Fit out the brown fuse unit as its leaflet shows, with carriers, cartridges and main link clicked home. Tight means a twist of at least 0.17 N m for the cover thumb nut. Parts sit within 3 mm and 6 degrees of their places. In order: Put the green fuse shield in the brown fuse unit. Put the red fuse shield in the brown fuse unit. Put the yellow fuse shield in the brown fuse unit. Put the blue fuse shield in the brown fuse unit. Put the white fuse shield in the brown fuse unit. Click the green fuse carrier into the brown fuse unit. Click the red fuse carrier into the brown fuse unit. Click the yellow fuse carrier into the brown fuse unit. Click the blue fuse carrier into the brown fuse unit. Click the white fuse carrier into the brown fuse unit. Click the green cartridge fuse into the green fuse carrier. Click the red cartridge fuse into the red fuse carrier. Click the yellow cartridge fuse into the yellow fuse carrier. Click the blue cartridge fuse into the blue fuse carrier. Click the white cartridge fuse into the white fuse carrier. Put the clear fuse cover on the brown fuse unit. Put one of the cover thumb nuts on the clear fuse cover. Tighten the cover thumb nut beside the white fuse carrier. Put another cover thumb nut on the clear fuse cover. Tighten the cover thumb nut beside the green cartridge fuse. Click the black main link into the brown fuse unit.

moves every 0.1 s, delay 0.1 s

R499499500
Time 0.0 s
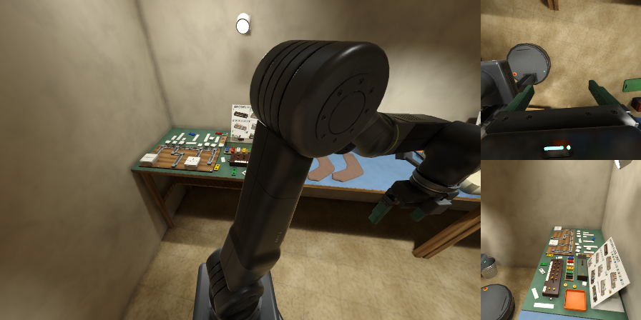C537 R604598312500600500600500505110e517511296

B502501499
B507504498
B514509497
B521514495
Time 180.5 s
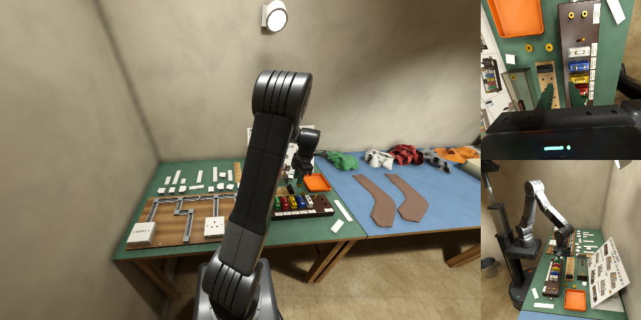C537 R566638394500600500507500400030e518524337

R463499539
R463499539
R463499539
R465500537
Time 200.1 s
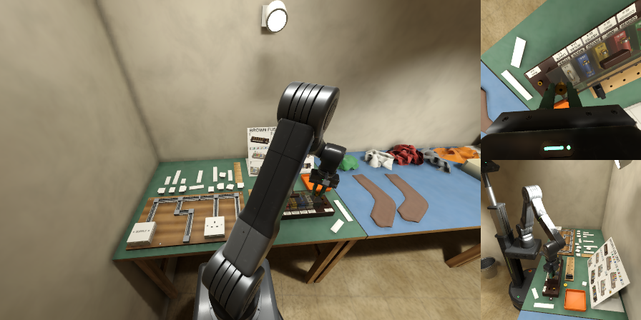C537 R592648377500600500408500539023e535529335

R500501500500492500510
R500501500500482500507
R500501500500467500500
R499500500500453500500
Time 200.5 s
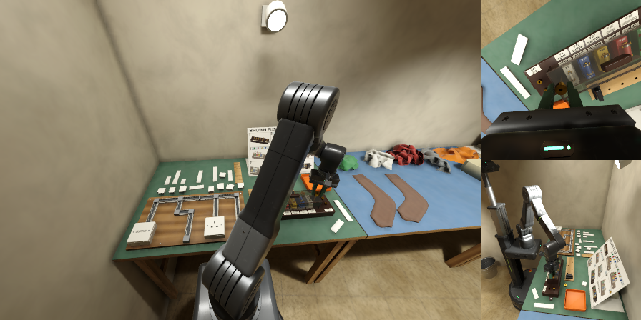C537 R592649378500600500402500522033e536529336

R499499500500447500500
R499499499500446500500
R499499499500446500500
R499499499500446500500
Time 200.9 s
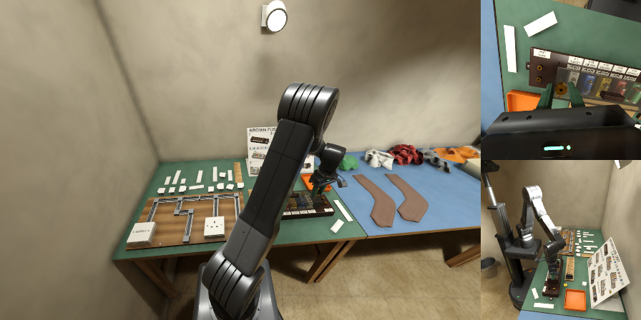C537 R592649378500600500415500447030e535529336

R499499499500447500500
R499499499500447500500
R499499499500446500500
R499499499500446500500
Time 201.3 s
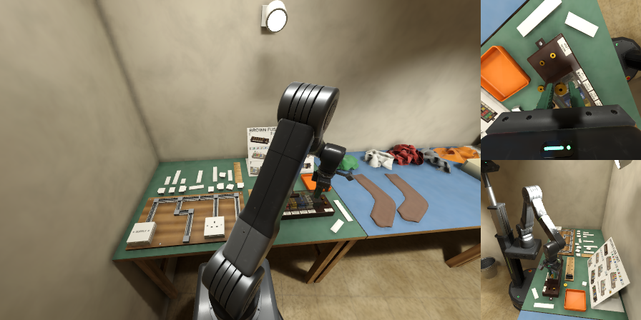C537 R592649378500600500478500403030e535529336

R499499499500446500500
R499499499500446500500
R499500499500446500500
R499500500500446500500
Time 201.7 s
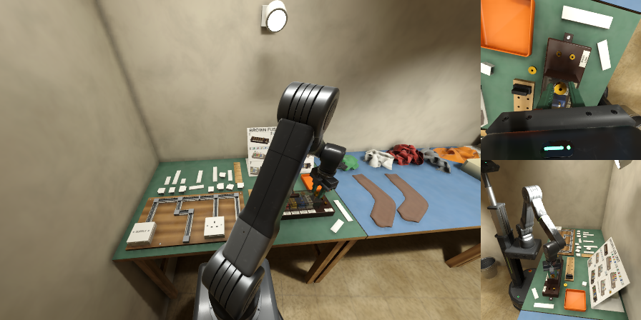C537 R592649378500600500554500416030e535529336

R499499499500446500500
R499499499500447500500
R499499499500447500500
R500499499500446500500
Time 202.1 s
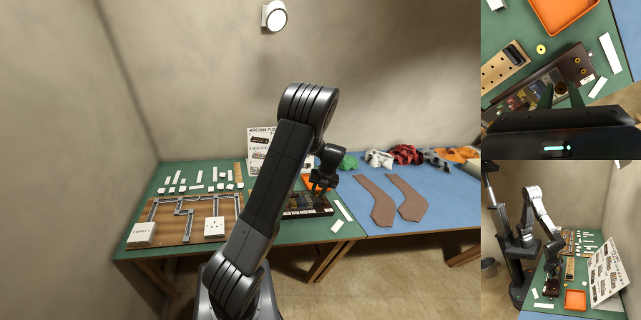C537 R592649378500600500598500479030e535529336

R500499499500446500500
R499499499500446500500
R499499500500446500500
R499499500500446500500
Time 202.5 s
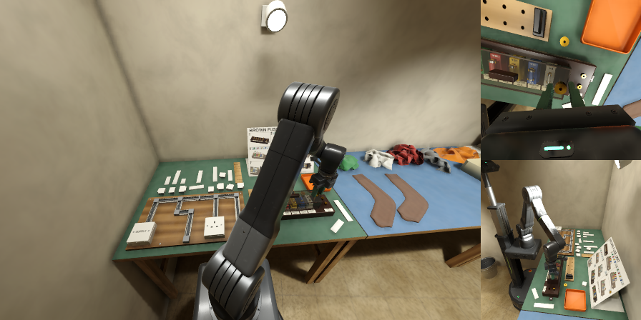C537 R592649378500600500583500556030e536529336

R499500499500446500500
R499499499501447500500
R499499499501447500500
R499499499500446500500
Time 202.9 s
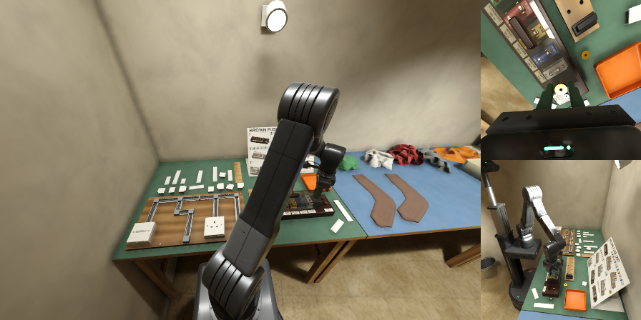C537 R592649378500600500519500598030e536529336

R499499499500446500500
R499499499500451500487
R500499499500476500500
R499499499500505500500
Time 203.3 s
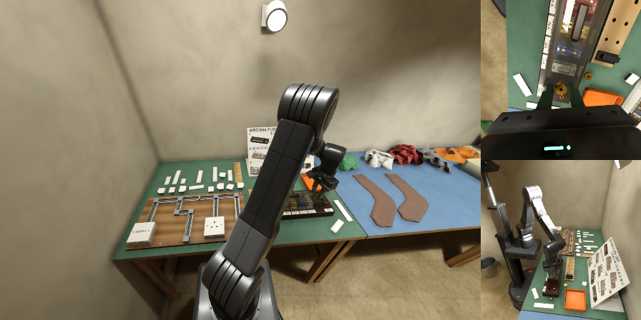C537 R592649378500600499450500586028e536529336

R500500499500531500500
R500500499500547499500
R500500499500553499493
R499500499500554500504
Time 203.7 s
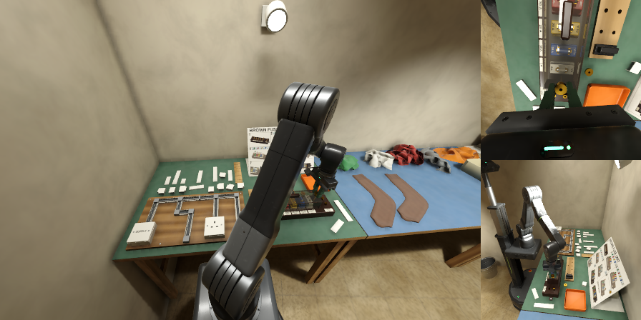C537 R592649378500600500496500600022e536529336

R499500499500554500500
R500500499500554500500
R500500499500554500500
R500500499500554499500
